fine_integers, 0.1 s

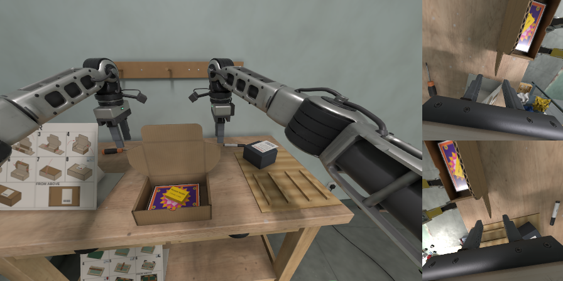R 587 -74 1104, 0 0 -100, 100 1 0, 44. L 584 248 1104, -1 0 -100, -100 -1 1, 44. Base. Camera 131 -8 1330, 88 -7 -47, -8 -100 0
58716,-7401,110448,22071,22316,-2,4370,58356,24823,110413,22284,-22062,-78,4387,0,0,0

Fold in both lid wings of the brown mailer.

58639,-7133,109999,22120,22265,-2,4370,58333,24483,109953,22299,-22048,-61,4387,-6,-3,3
